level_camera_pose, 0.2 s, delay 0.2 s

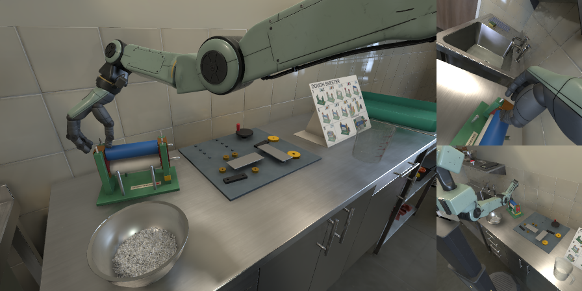R -361 269 556, 5 100 -6, -94 3 -34, 37, tips 20 27 148, 27 84 150, 5 83 150, -16 81 146. Base. Camera 448, -1 45 89, 100 2 0
R410567389505600494406503466037t500500500i500500500m500500500r500500500 B500500500

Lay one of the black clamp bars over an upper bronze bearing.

R410561389505600494406502466036t499501500m500501500r500503500
